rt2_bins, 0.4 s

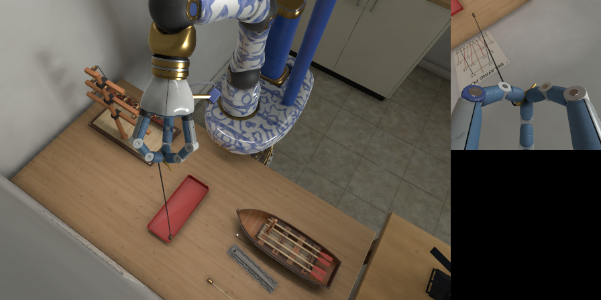R 566 107 639, 59 28 -76, 61 46 65, 6, tips 0 -11 132, 8 5 132, -10 7 132. Base. Camera 731 310 1152, -42 -22 -88, -55 84 6

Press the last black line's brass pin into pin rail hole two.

0 115 136 127 78 118 205 255 128 128 128 128 128 128 128 128 128 128 128 128
